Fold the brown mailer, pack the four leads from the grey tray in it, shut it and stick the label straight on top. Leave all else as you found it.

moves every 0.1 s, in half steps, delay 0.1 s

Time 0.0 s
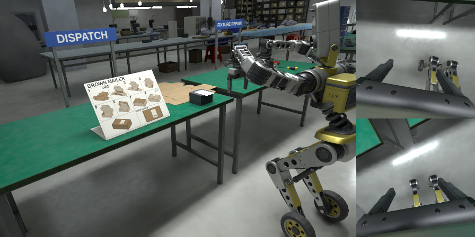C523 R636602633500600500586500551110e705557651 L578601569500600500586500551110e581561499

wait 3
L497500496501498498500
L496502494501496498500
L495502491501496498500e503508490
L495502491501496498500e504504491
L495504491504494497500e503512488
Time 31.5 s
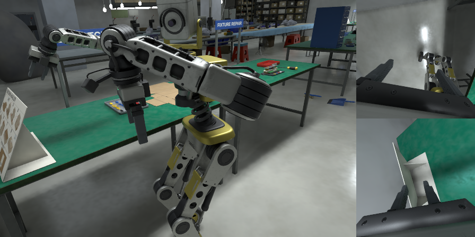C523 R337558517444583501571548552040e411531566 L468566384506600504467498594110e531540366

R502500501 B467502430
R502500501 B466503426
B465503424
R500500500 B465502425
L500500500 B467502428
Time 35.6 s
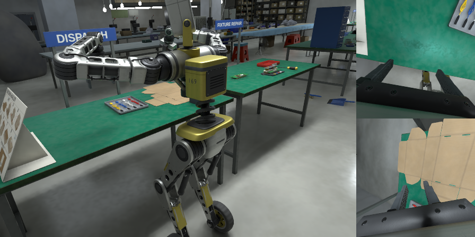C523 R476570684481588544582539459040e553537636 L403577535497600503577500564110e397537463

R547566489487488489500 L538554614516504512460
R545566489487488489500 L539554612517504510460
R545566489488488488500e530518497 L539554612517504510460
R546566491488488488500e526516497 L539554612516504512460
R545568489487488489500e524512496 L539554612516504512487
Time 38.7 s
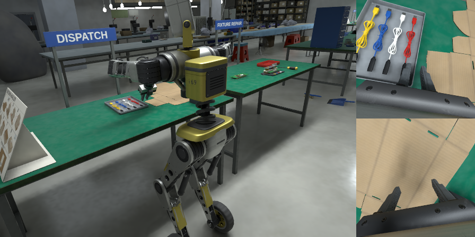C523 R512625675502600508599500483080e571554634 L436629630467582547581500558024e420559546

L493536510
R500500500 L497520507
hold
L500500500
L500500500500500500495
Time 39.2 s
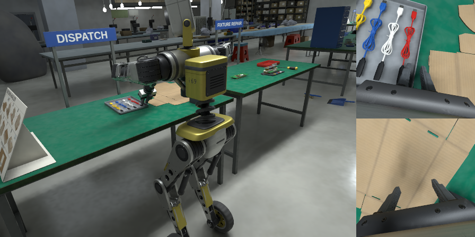C523 R512625675502600508599500483080e571553634 L434636632466582547581500558024e423563547

hold
L500500500500500500495
hold
L500500500500500500496
hold
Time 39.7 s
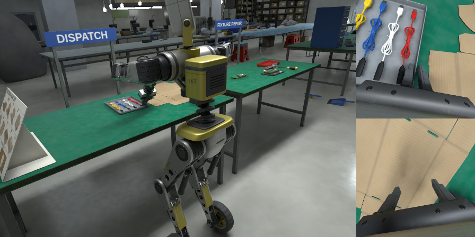C523 R512625675502600508599500483080e571553634 L434636632466582547581500558014e423563547

L500500500500500500497
hold
L499500497500500500497
L490500493
L484500488
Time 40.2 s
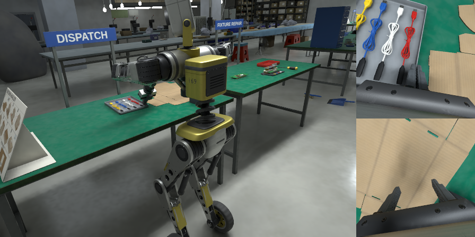C523 R512625675502600508599500483080e571553634 L434636632466582547581500558002e423563547

L485500490
L493500497
L498500499500500500504
hold
hold
hold
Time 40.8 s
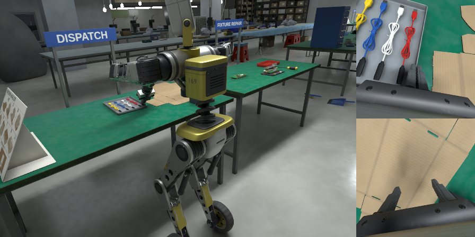C523 R512625675502600508599500483080e571553634 L432636630467582547581500558002e420563545

hold
L481500489
L459500474
L441500461e458486467
L433500454
L428500452
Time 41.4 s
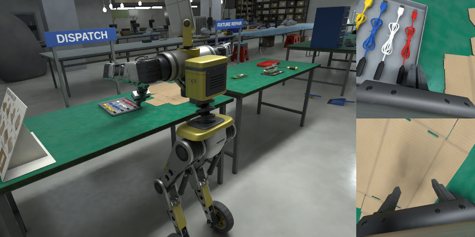C523 R512625675502600508599500483080e571553634 L423636624467582547582500558002e414561541

L428500452
L429500450e462486450
L429500450
L428500452
L430500453
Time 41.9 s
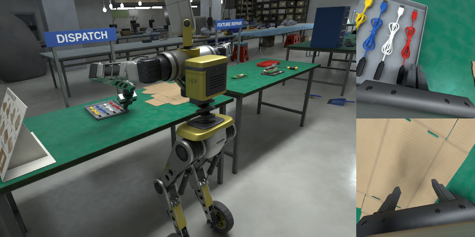C523 R512625675502600508599500483080e571553634 L403636612467582547582500558002e402558526

L429500450
L429500450e478486449
L428500452e481486451
L428500452e484492455
L429500450e487492458
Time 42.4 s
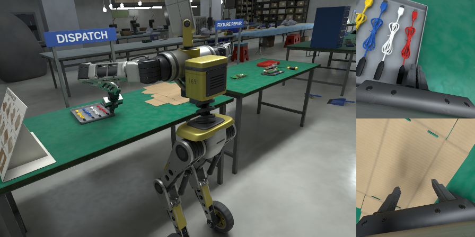C523 R512625675502600508599500483080e571553634 L384636599467582547582500557002e395556512

L429500450
L426500451
L428500452
L430500453
L435500455e496492476
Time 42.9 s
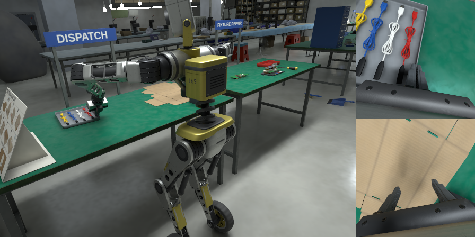C523 R512625675502600508599500483080e571553634 L365636586467582547582500557002e392554500

L444500460
L453500468
L471500482
hold
hold
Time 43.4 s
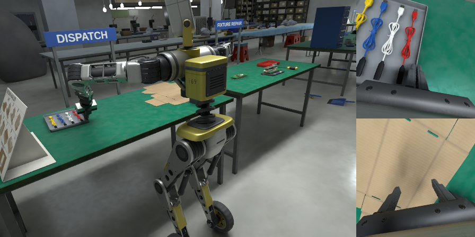C523 R512625675502600508599500483080e571553634 L353636578467582547582500558002e392553494

R501520503 L500500500500498500521
R502540505
R502548505
R500546504
R498546504
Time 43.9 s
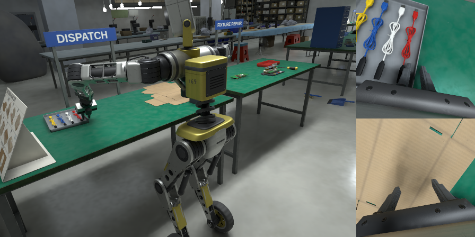C523 R512633675502600508599500483080e570556634 L353636578467582547581500558023e392553494

R501544503 L502496501
R502528501 L506472496
R497518501 L510446489
R475518501500494500500 L512440488
R447518499500488500500e453506511 L514450485
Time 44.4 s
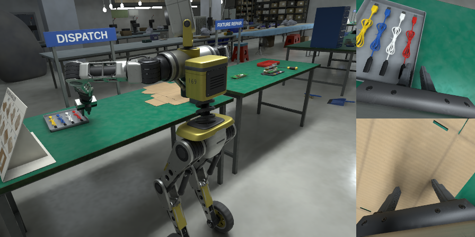C523 R512638676502600508599500483079e568558634 L355628576466582547581500558023e391550491

R431520482500484500500 L516460481
R499504502500500500500 L498504504
hold
hold
hold
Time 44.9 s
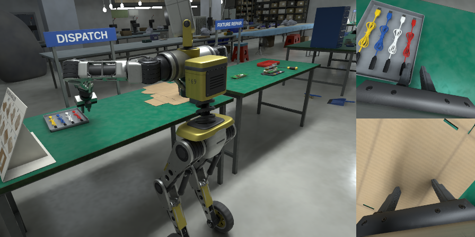C523 R508638676501600508599500487080e565558635 L356624575467582547581500558023e391548487

hold
R507500503500498500500
R535482515498482499500
R565464527496464498514
R582462533494452499500
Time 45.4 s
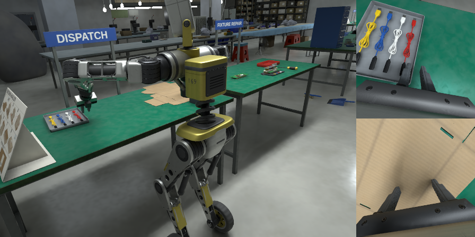C523 R513636678501600507600499496080e567558635 L356624575467582547581500558023e391548487

R589476532492444498500
R592488531493442501500
R591494533493442501500
R593500534493442501500
R589508532495444502500
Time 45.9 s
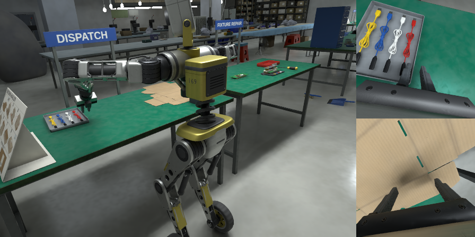C523 R537631687498600501589501545094e579556631 L356624575467582547581500558023e391548487

R582520528497462501500
R566528525500484500500
R535530515500496500500
R510526507e489506504
R499524502e489504504
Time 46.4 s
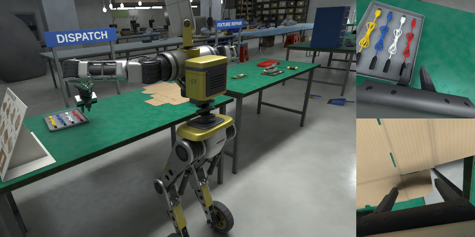C523 R554637692497600498577504564094e580558630 L356624575467582547581500558023e391548487

R500520500501500498490e492504503
R503514499e496500500
R500512500e495502502
R504512500501500498500
R504512500 L501500503
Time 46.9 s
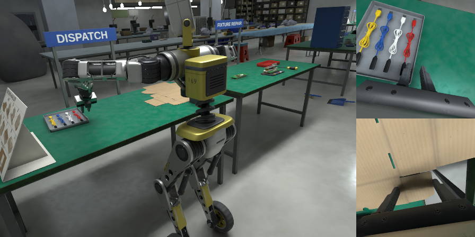C523 R553639692496600498576504564085e578558630 L356624575467582547581500558023e391547487

hold
hold
R504510500503500493500
R504508502507500490500
hold
hold
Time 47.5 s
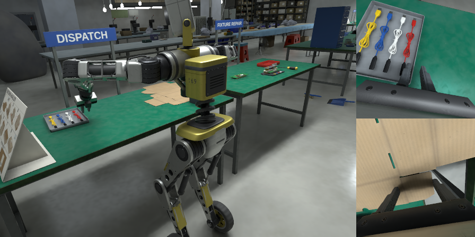C523 R553638692498600499576502564085e579558630 L356624575467582547581500558023e391547487

R502510501 L500500500
hold
R502510501503500495496
hold
R499512502503500495500
R481512507503496495500
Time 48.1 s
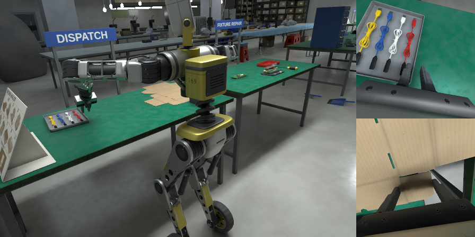C523 R553638692500600500577500564083e579558630 L356624575467582547581500558023e391547487

R460512514504492495500
R441514512504488497500
R434514499503488499500
R437514488503488499500
R442514479503488499500
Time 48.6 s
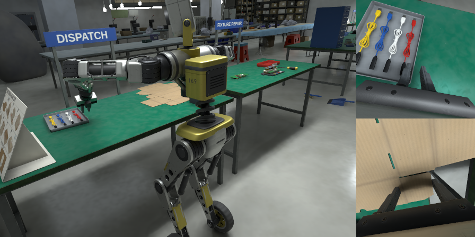C523 R543638694501600501571499570081e574559632 L356624575466582547581500558023e391547487

R445514471503488499500
R442514463501488498500
R452514461501490498500
R449516458500490500500
R456514457501492498500e496496503
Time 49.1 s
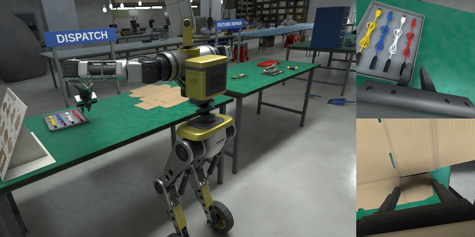C523 R532638687501600502565498576081e573559633 L356624575467582547581500558023e391547487

R455514456501492498500
R466514468
hold
hold
hold
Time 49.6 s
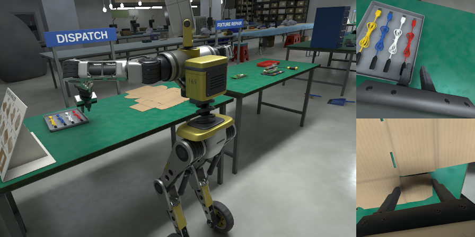C523 R525638681501600502563498578081e573557633 L356624575467582547581500558023e391548487

R496514494501498498497 L499502502
R496514494501498498496
hold
hold
hold
R496514494499498497508
hold
hold
hold
R495514493 L500500500
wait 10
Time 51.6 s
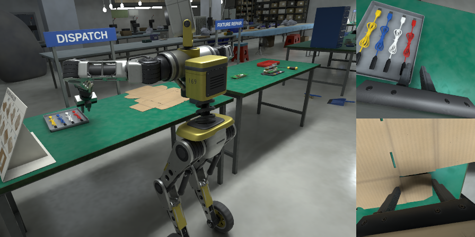C523 R525638681501600502563498578081e573558633 L356624575466582547581500558023e391548487

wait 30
R495514493500496500500
R494514488500492500500
R493514481501488498500
R489514477502484496500
R484514473499482497508
R475516468499482497500
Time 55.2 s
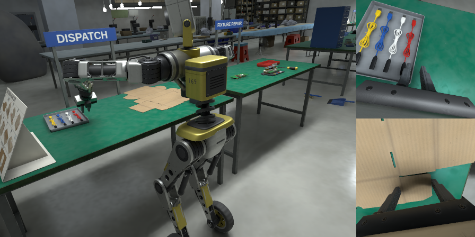C523 R524638679501600502559498581079e574557633 L356624575467582547581500558023e391548487

R470516466501484498500
R474514472501488498508
R484516483
R492516489500496500508
hold
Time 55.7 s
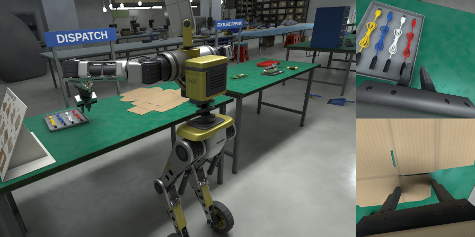C523 R520638675501600502552497586077e573557633 L356624575466582547581500558023e391548487

R495514493
hold
hold
R482514463
R470514434
R461514424501498498508
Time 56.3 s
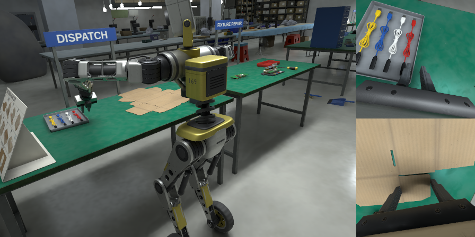C523 R518638671500600502551498586076e573557633 L356624575466582547581500558023e391548487

R457516424e489500504
R456516426499498497508e481498507
R453516426 L499502502
R452516428
R450516425
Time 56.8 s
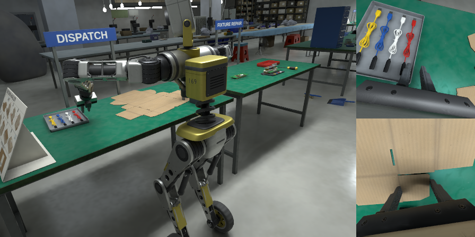C523 R507638654501600502551498586072e571557634 L356624575466582547581500558023e391548487

R451514427
R450516425
R455514427
R457516424 L498500499
R463514425502500501500e455508505 L500500500
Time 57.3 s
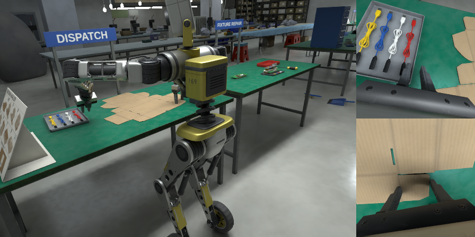C523 R494638637502600502551497586072e562559636 L356624575466582547581500558023e391548487

R469516425
R500500504 L500500500
hold
hold
R500500500501500498500
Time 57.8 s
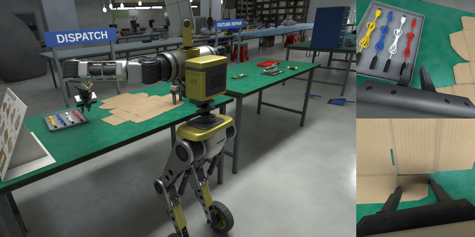C523 R493638635501600502551498586072e560560636 L356624575467582547581500558023e391548487

hold
R500500500500502500500 L508500506490512502500
R500500500498506504500 L523498516470538508500
R502500501496510503500 L537496524455560510500
R502500501496512503500 L543498525450570507500
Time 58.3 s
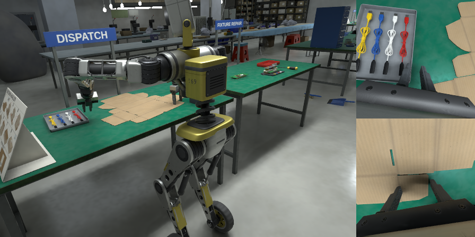C523 R493638635500600501553499585072e561560636 L359624577471587540590510542023e391546490

R500500500496512503500 L544504523452574503500
R501500498495510502500 L542510524455576501500
R503500499495510502500 L540518524460576496500
R502500501496510503500 L539524521463578493500e520520574
R500500500496510503500 L536534517469574490500e522528575
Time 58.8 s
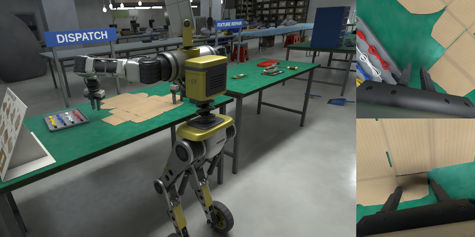C523 R493638635498600497562504579072e562560636 L370626584490598515594514469023e394547508

R500500500496512503500 L531548515475562488500
R500502500496510503500 L523556511482544491500
R501502498 L513548504
R499504497 L506532496
R496502494 L505516494
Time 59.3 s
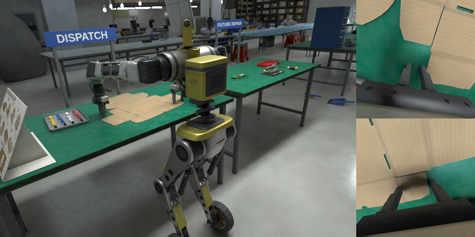C523 R493638635496600495567507574072e564560635 L377638586500600500574500433023e401556523

R492502485 L502504487500502500500
R489500468500502500500 L492502474
R486500451 L482502463500502500500
R484500446500502500500 L479502461500504500500
R485500448500504500500 L479502461
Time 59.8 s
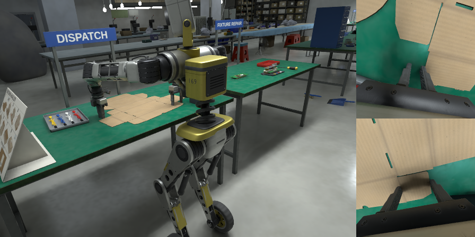C523 R490638627496600495568506573072e562561635 L375639580500600500573500432023e398556519

R486500451 L479502461500504500500e488490470
R485500448497502501500 L478502458
R485500448497504501500 L480502459500502500500
R485500448500504500500 L479502461500504500500
R484500450e468504502 L479502461
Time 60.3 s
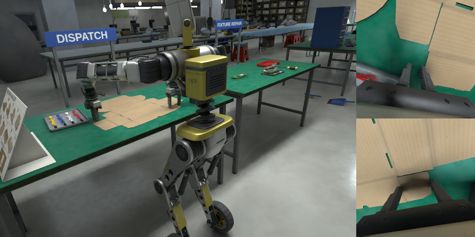C523 R486638613496600495570507571072e556563636 L370639570500600501571500430023e395554510

R490500462500502500500 L481502471
R497498483 L486500489499502502500
R504498500 L491498500
hold
hold
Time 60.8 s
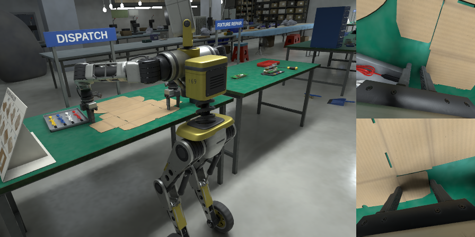C523 R485638607496600495571507570072e552564636 L366639566500600500570500429023e394554506

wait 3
L501500503
hold
L499500502
hold
hold
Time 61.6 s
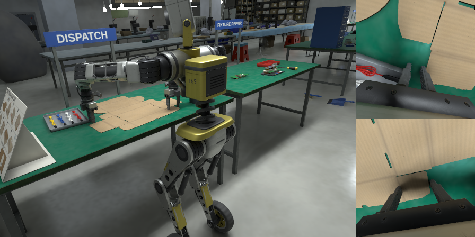C523 R485638607496600495571507570072e552564636 L366639566499600500570501429023e394554506

R495466491500488500500 L516464512
R491438478500472500460 L535436528499500497540e499460502
R482456454502446501460 L562450550499502497540e508466526
R474494434503424499460 L588486571498502499535e515486547
R469512425501414498468 L601504582e521500563
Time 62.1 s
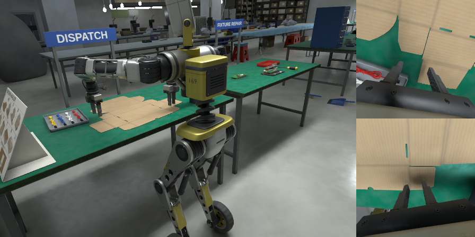C523 R482630600497600495548506588032e548561637 L376630574501600500569500428070e394549508

R468512424503412499500 L601504582501500498500e526500570
R470512424502410501500 L601506580e531504573
R469512425502412501500 L601508582e540508579
R470508428502416501500 L601508582500500500500
R474508434502424501500 L597508575
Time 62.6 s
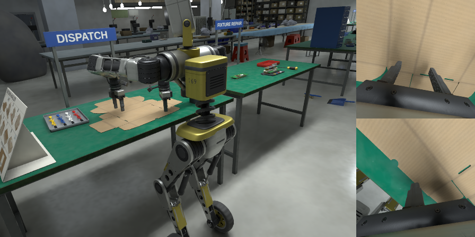C523 R473633580501600496468504595000e525563633 L404631596501600500569499428070e402549527

R478510445501436503500 L581510563
R482514458499452502500 L559516548502498501500
R491510478500474500500 L532524526
R497504492 L510530507e513514515
Re497492501 L500532500
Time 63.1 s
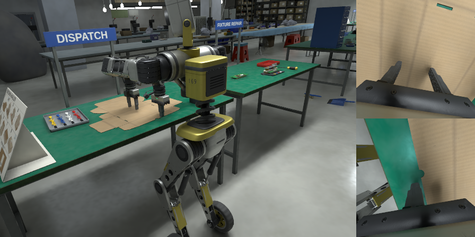C523 R469635569502600498430503572000e510565626 L420636608501600500570499429070e414554541

L498528499
L500520500
R499502502500500500500
hold
hold
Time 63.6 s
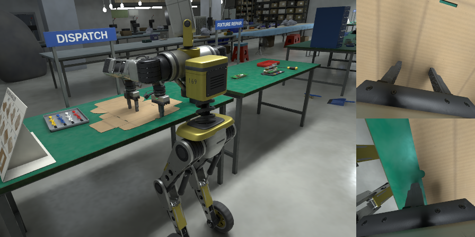C523 R469635569502600498430503572000e510564626 L420638608500600500570500429070e415556542

hold
hold
R498500504
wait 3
R496508505
R495514506
R495518506 L500522500
R495516506
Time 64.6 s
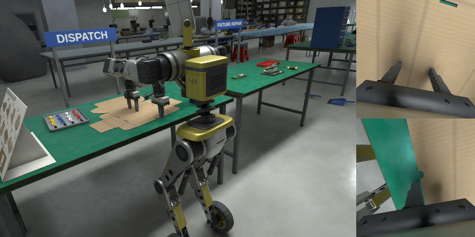C523 R468637570502600498430502572000e510564626 L420638608500600500570500429070e415556542

R491510509
R488504512
R488500512
R484498515
R484486515
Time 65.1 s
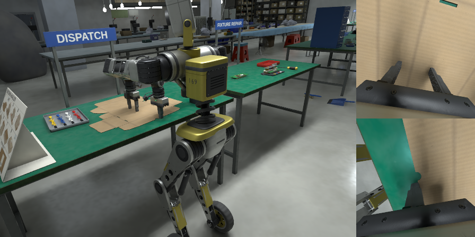C523 R467639571503600497430504571000e510565626 L420638608500600500570500429070e415556542

R484474515
R485466513
R484464515
R481466517
R479468521
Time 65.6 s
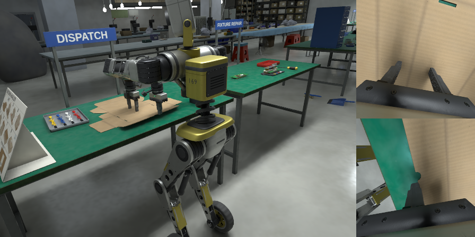C523 R466632572504600497430505572000e510562627 L420638609500600500570500429070e415556542

R475470524
R469474527
R459476540507500508500
R447476550513500515500
R438486559523502526500
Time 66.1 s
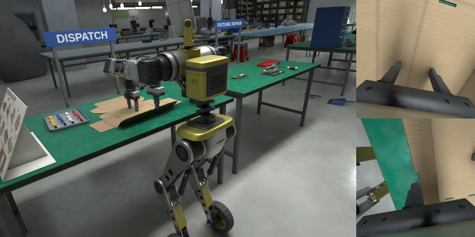C523 R462623577502600499430503571000e511557628 L420638609500600500570500429070e415556542

R437504563531502533500
R447514554533500534500e495490497
R451518552533500534500e493492497
R453532546530500530500
R460538541524500525500
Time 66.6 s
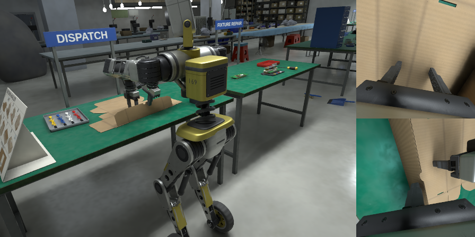C523 R448624590475594525434465567000e510553627 L420638609500600500570500429070e415556542

R477530524513500515500
R494512508
R511490492496502494500
R523474480489502486500
R527462475485500484500
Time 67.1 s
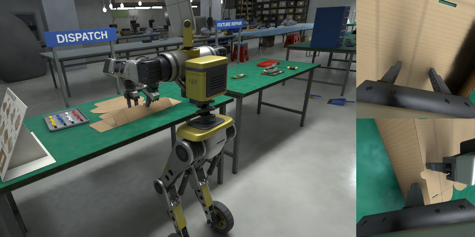C523 R446626593470590531437457565000e508556627 L420638609500600500570500429070e415556542

R524454478486500487500
R520450481486500487500
R519448493485506486500
R527456544482530491500
R535470597480556499500e588488543
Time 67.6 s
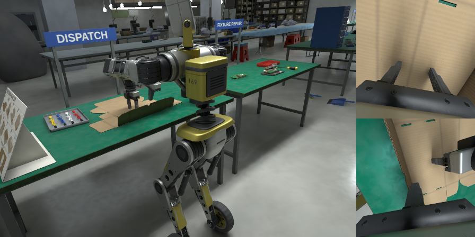C523 R452614589482597519436474572000e511549628 L420638609500600500570500429070e415556542

R531486628479570501500e595494539 Le504504502
R517498635482574500500
R504510635485574499500
R496518633485574499500
R489532633487574498500
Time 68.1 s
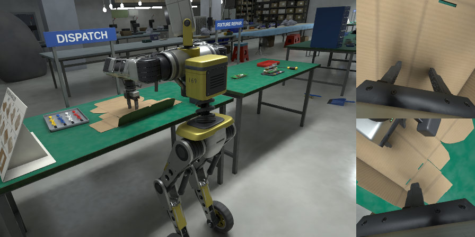C523 R458612623491599511495489599000e531549636 L420638609500600500570500429070e415555542

R483544627488572497500
R480560615489572495500
R478574601491570496500
R484582570495560496500
R489582541498550495500e454536476
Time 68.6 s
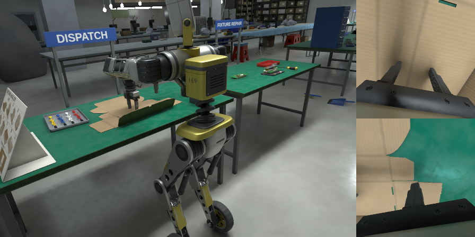C523 R455626653499600503558498581000e525558634 L420638609500600500570500429070e415555542

R491554518499530497500
R493520505
hold
hold
hold
